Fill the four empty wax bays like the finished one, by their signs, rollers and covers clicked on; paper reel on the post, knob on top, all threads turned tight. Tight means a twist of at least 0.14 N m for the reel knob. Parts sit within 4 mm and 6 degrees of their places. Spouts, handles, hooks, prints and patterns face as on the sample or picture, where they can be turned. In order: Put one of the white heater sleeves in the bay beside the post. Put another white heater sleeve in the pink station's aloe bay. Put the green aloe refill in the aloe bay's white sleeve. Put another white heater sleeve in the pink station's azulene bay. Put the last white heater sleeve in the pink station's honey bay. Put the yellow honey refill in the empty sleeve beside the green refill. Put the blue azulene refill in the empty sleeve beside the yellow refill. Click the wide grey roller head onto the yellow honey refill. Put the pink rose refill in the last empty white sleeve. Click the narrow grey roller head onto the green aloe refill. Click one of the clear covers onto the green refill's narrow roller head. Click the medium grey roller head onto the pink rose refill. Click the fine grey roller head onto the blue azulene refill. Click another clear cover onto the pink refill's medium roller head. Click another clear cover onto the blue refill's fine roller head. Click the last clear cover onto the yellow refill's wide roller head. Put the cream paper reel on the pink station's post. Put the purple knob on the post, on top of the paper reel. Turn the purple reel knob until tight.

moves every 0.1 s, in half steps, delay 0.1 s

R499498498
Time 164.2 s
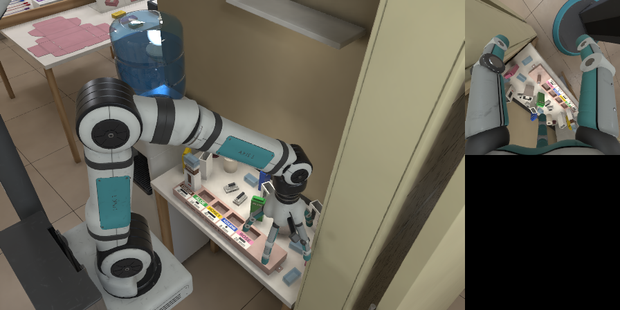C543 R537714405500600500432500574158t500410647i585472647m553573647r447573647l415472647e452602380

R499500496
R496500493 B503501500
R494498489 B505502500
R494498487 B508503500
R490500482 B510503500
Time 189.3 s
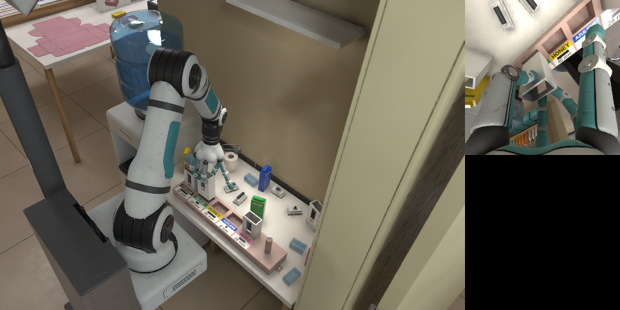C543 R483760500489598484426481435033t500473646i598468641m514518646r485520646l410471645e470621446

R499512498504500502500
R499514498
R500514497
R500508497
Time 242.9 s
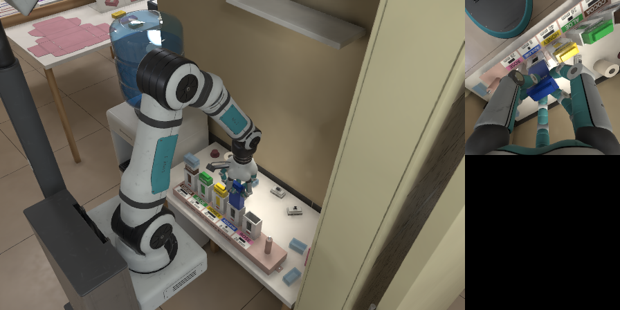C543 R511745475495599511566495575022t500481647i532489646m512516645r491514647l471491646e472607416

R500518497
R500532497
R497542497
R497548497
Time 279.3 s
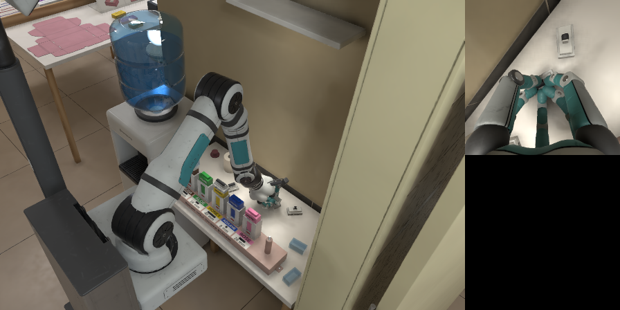C543 R546790500549584524428554457007t500483645i516496645m505505641r493508643l483494645e495642455

R498502491498502501500t500505497
hold
R499502496
R500502497500500500500
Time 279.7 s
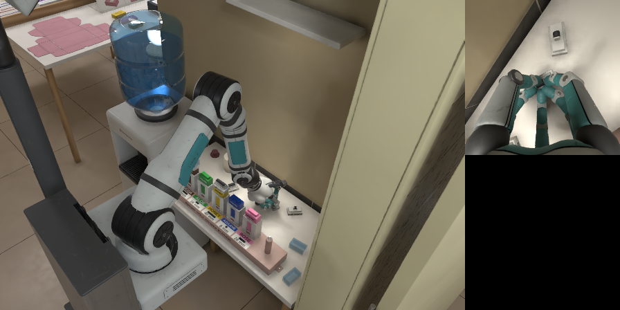C543 R545790499549584522426554459007t500483645i516496645m505505641r493508643l483494645e494642455

Rt500504498i493500497r503498498l507501497
R500498497t500501500i498500499m499500500r501500500l502500499
R499494498t500499500i501500500m500501500r500501500l499500500
Rr499501500
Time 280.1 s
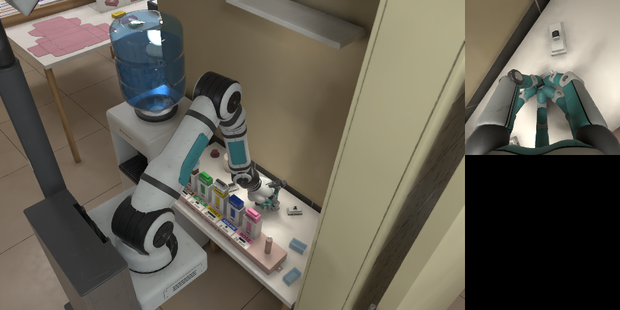C543 R545790498549584522426554459007t500483645i517496645m505505641r493507643l482494645e494642455

R502496499t500499500m501501500r499501500l499500500
Rt500499500i501499500r499501500l499499500
Rt500497500i503498500m502503500r499503500l497499500
Rt500492500i507497500m506510502r495509501l493498500
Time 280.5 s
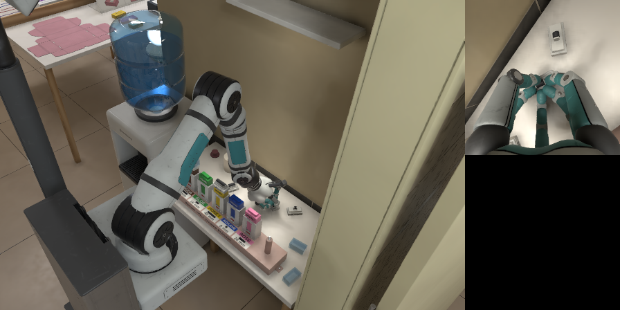C543 R545790498549584522426554459010t500481645i518496646m506505641r491509643l481494646e494642455

Rt500488501i510496501m510516504r492513503l490497501
Rt500487501i512495501m512518505r490515503l488496501
Rt500491501i510496501m509514504r492512503
Rm506509502
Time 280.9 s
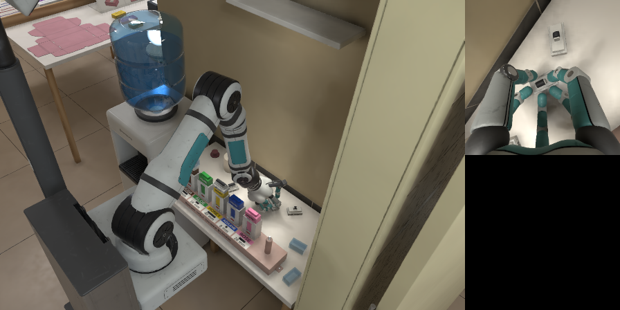C543 R545790498549584522426554459042t500468646i529491646m516521645r483522646l470490646e494642455

hold
R500494497r499502500
R500480497
R500464497
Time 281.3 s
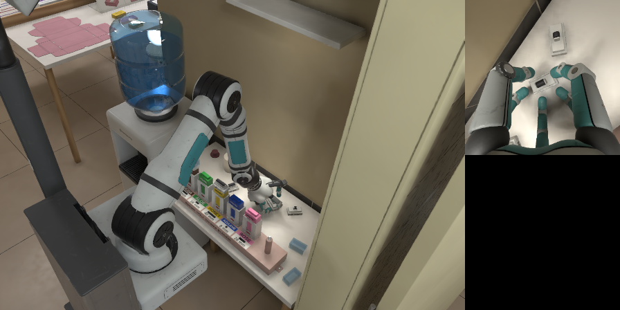C543 R545789498549584522426554459053t500465646i533490647m520528646r480528647l467489647e494640454

R497454497
R497454497
R500472497
R500490497
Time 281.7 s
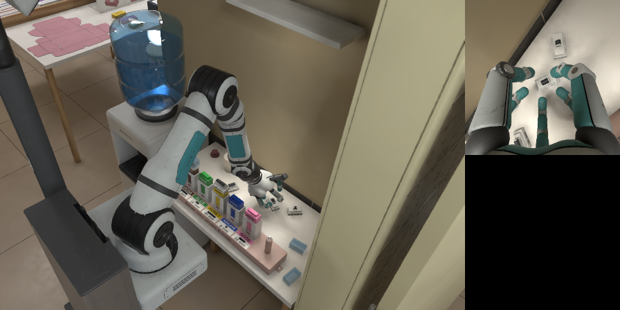C543 R545781498549584522426554459053t500465646i533490647m520528646r480528647l467489647e491635450

hold
hold
Rt500499500m500501500
Rt500492503i511496503m505507503r495507503l489497503
Rt500474506i537488504m515521505r485521505l463488504
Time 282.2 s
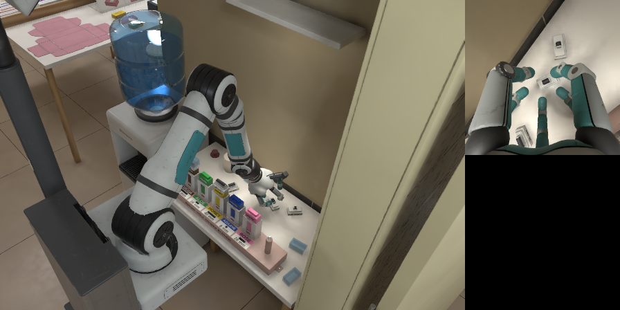C543 R545780498549584522426554459054t500465646i533490647m521528647r479528647l466489647e491634450

Rt500460504i560480495m524533503r476534503l440481495
Rt500455498i565479482m526536498r474536498l435479482
Rt500468494i547485479m520527495r480527495l454485479
Rl476492484
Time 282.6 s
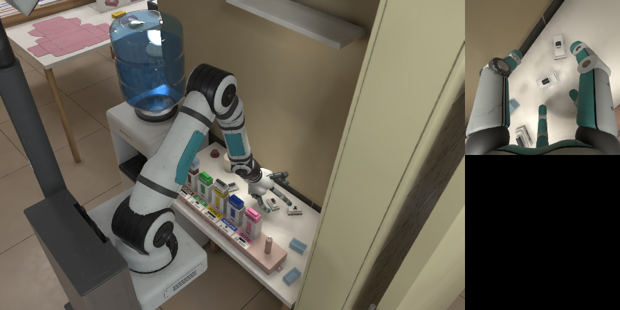C543 R545780498549584522426554459128t500426652i587472646m542558651r458558651l413472646e491634450

Ri510497492l490497492
Ri504498496l495498496
Ri502499498
R499496496t500506501m499499500r501499500
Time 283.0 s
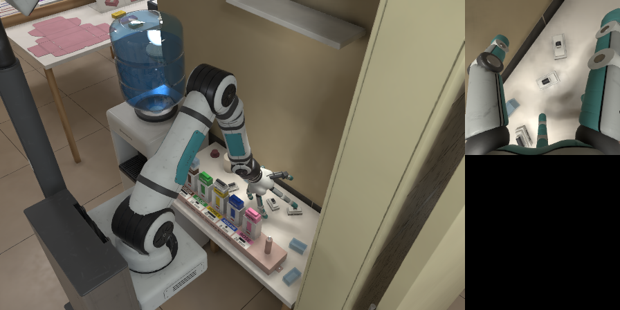C543 R545780498549584522426554459158t500410646i612464630m553572647r447573647l387463629e491634450

R490484485500502500500t500511501m497496500r503496500
R480468475504506502500t500513500m495494500r505493500l499500499
R482448478513524510500t500510500m494492500r506492500
R490434485520542518500t500506499m494492499r506492499
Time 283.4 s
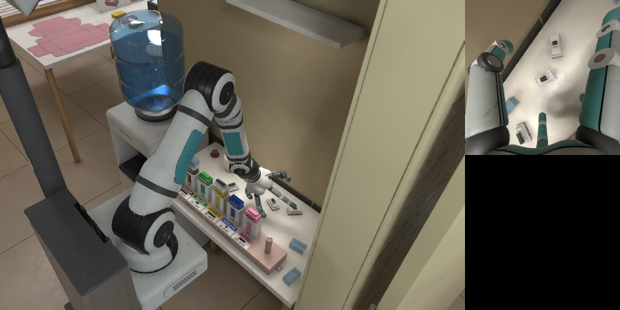C543 R542776496549584522425554461150t500420647i612464630m550568647r450568647l388464630e489630448

R496434493522548521500t500505500m494491500r506492500
R498444494521546519500t500504500m494491500r506492500
R499450496518544519500t500505500m494491500r506491500
R500452497518544519500t500506500m493491500r506491500
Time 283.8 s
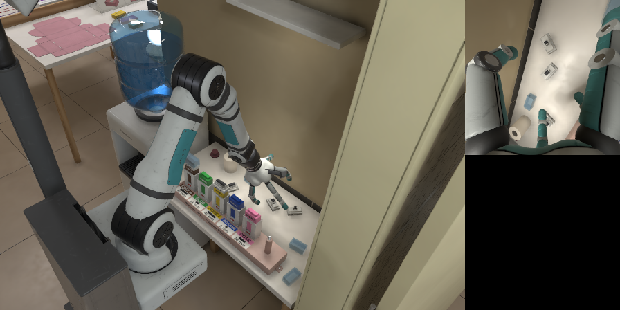C543 R541762494544588519410544502126t500428647i613463629m541557647r458557647l389464631e483619437

R502460496521552519500t500507500m493491500r506491500
R502472496522564523500t500507500m493491500r507491500
R503482500523572525500t500507500m493491500r507491500
R504490502524578527500t500508500m493490500r507491500
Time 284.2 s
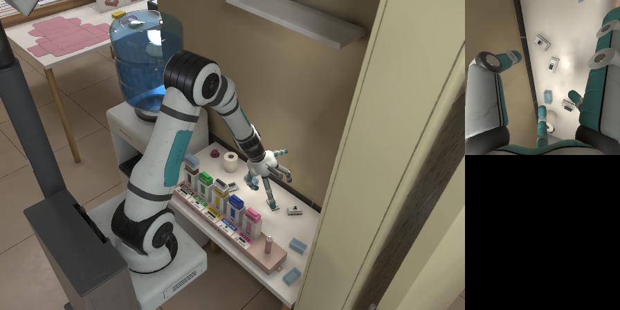C543 R541755494538591517413529540106t500435647i613463629m534547647r465548647l389464631e481616433

R506498501524580527500t500508500m493490500r507491500
R507500502522582526500t500508500m493490500r507490500
R507498505520584525500t500509500m493490500r507490500
R509498505516584523500t500510500m497495500r507491500
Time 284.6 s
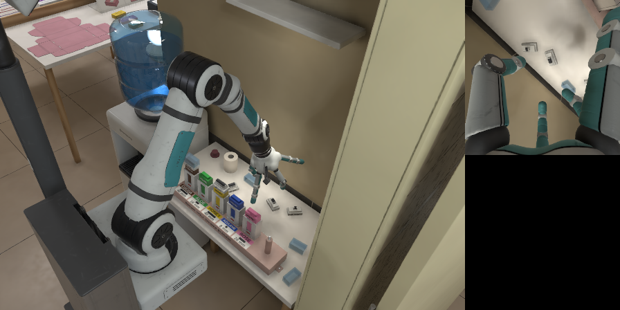C543 R542754495529595513450503587081t500445647i613463629m526536647r473537647l389464631e483617433

R509502505515584521500t500511500m497495500r503495500
R511508507513584523500t500511500m498497500r503497500
R512528508512584521500t500511500
R513558510508586519500t500503499m497496499r503496499l499500499
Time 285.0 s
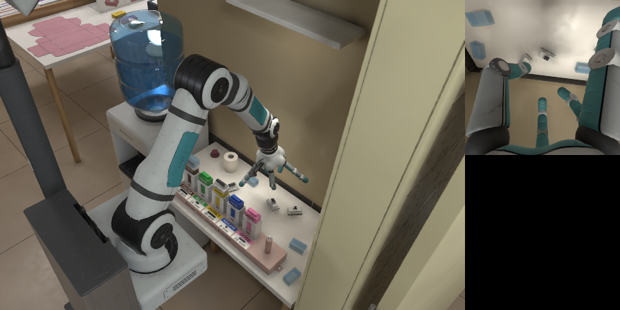C543 R544756497518598508522488597059t500459647i613463629m522529647r479529647l389464631e489622437

R513578510505584519500t500501500m499500500r500499500l498499498
R515588509504580517500t500501500m499500500
R512580505503566513500t500503500m500501500r499501500
R507564502501546507500
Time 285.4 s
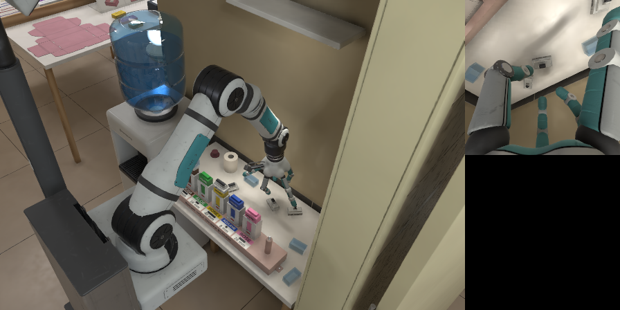C543 R547774499507600503576492564055t500463647i613463629m520528647r480528647l388463630e499636446

R503542500503526503500
R499520498
R500506497
R500500497500500500500
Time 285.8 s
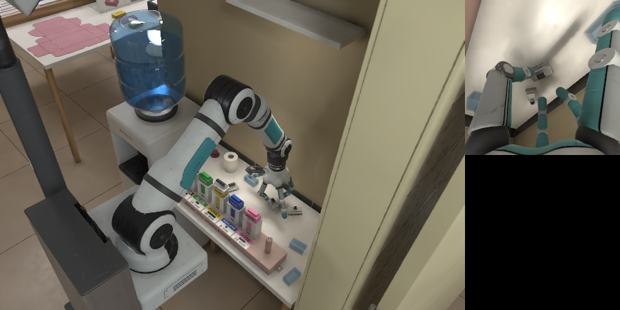C543 R548782500505600503586494550054t500465647i613463629m520528647r479528647l387463629e501641448

hold
hold
hold
R500506497
R500514497
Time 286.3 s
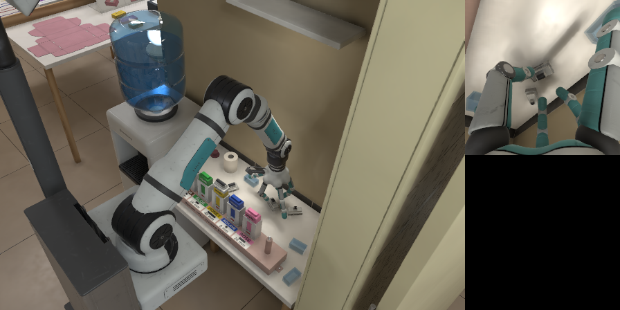C543 R548782500505600503586494550054t500465646i613463629m520528647r479528647l387463629e502641449

R500522497
R500528497
R499534498
R499532498
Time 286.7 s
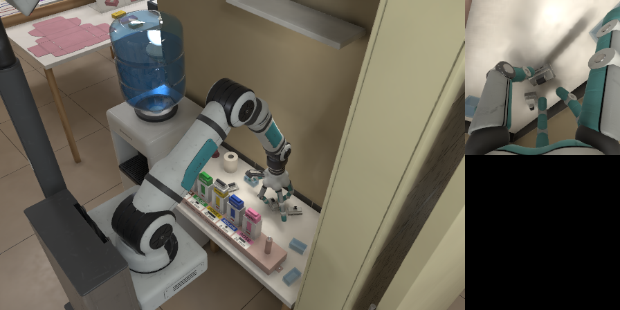C543 R548787500505600503586494550054t500465646i613463629m520528647r479528647l387463629e503644450

R500526497
R500520497t500501500m499499500r501499500
R500514497t500505500m497496500r503496500
R500506497
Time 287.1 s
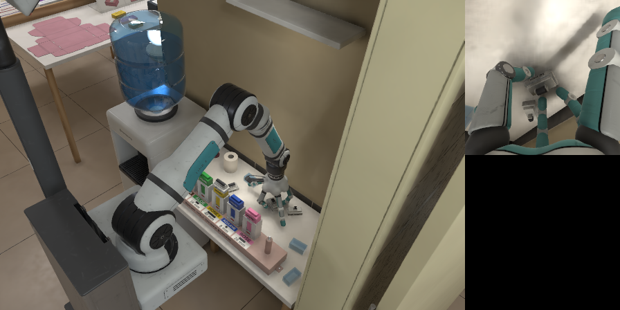C543 R548794500505600503586494550054t500465646i613463629m520528647r479528647l387463629e504649452

Rt500505500m497496500r503496500
Rt500505500m497496500r503496500
Rm497496500r503496500
Rt500504500m497496500r503496500
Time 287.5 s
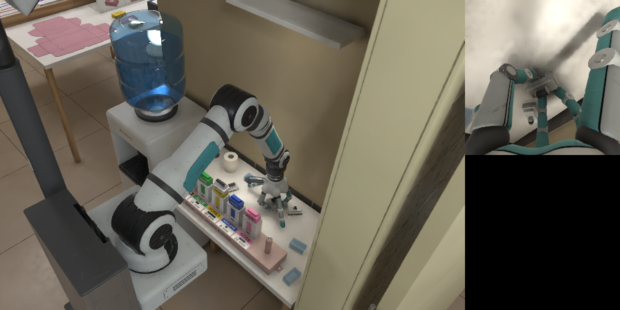C543 R547794500505600503586494550043t500470646i613463629m517524647r483524647l387463629e505649452

Rt500504500m497496500r503496500
Rt500504500m497496500r503496500
Rt500504500m497495500r503496500
Rt500499500m500499499r504495499
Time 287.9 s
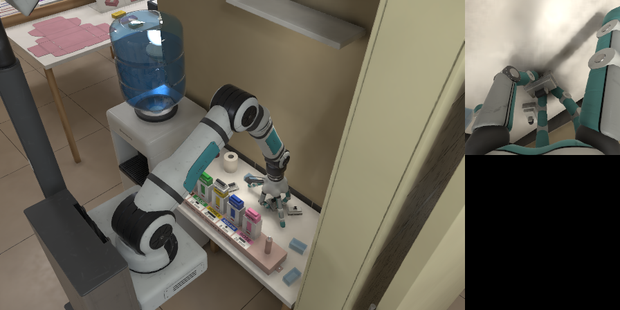C543 R547794500505600503586494550032t500475647i613463629m514520647r486518647l387463629e505649452

Rr504495500
Rt500508497m495493496r504495497l501500501
Rt500522489i497501502m488483490r510486490l503501503
Rt500533479i494502505m482475482r515477481l506502505
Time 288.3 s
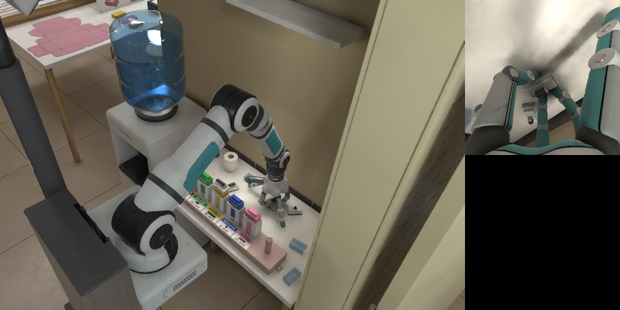C543 R548794500505600503586494550030t500474646i613463629m513518646r489516648l387463629e505650452

Rt500535475i492502507m483475480r515475479l508503507
R500488497i494502505m488475482r512475481
R497472497i496501503m491475484r511475482l506502505
R486446496500498500500m492475484r510474482l506502505
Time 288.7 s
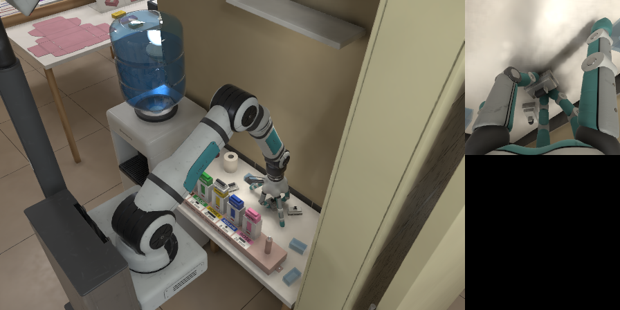C543 R548793500505600503586494550023t500477646i603466638m506516644r493516645l395466636e504647452

R471426493500496500500
R441410489500490500500
R414406483498486501500t500533476i499501501m493474483r508473482
R395404483498484501500
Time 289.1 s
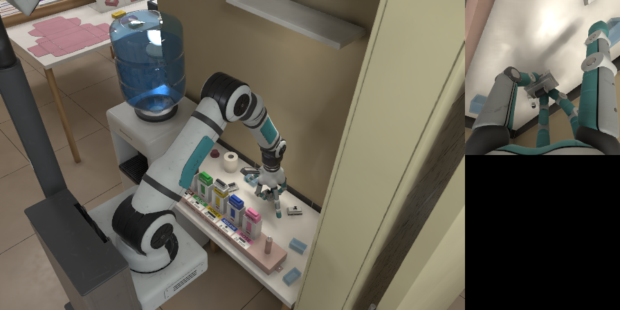C543 R540779499505600503584494554023t500477646i601467639m507516644r493516645l400467640e497636447

R385404483497480503500
R382404488497478503500m494473483r507473482
R382406495498478504500
R382416504498480504500i499500500m495473484r506473483
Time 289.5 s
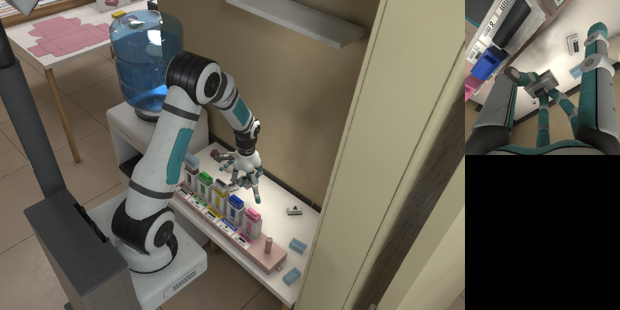C543 R516758496505600503576495565023t500476646i600468640m507515644r492515645l400467640e479618437

R386436513498484504500
R397474520500490503500
R414512524498496501500i496501502m496473484r505473483
R443536518i494502503r504472483
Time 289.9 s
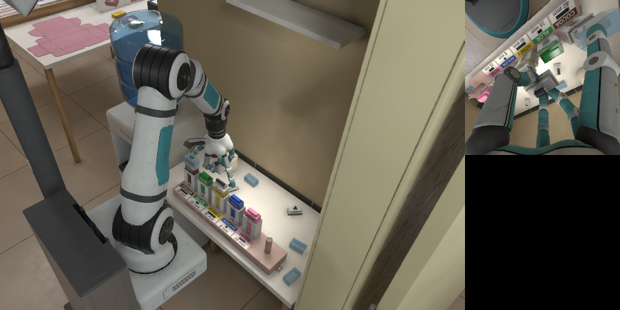C543 R491745499503600503567496574023t500476646i599468640m508515645r492515645l400467640e466610429

R470542511
R488528502t500534475i495502503m497473484r503473483
R497512497i495501502r503473484
hold
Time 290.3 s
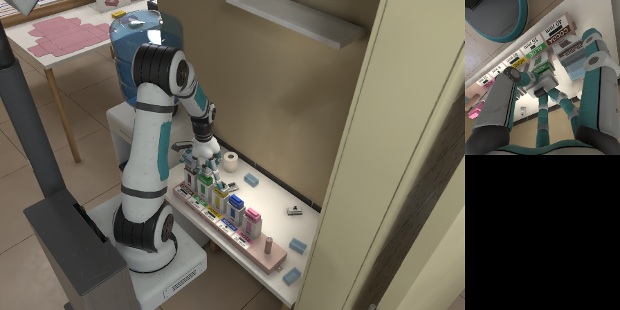C543 R483753503503600502567497574023t500476646i593470643m508515645r491515645l400467640e464613436

R500500497501500502500m498473485r503473484
hold
R500498497t500535475m499473485r502473484
hold
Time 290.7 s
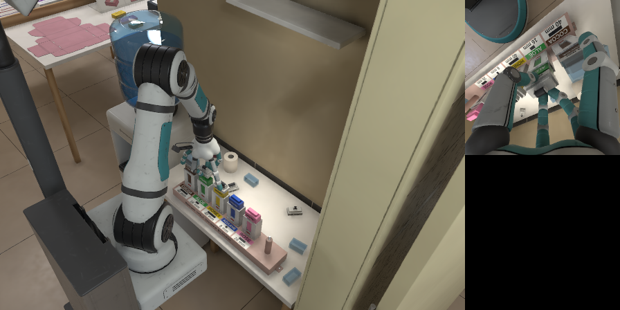C543 R483753503502600502567497574023t500476646i589471645m508515645r491515645l400467640e464614436

Rm500473485r501473485
R500498497
R503500497498504504500
R504504499495508509500m501473485r500472485
R506508501496506508500
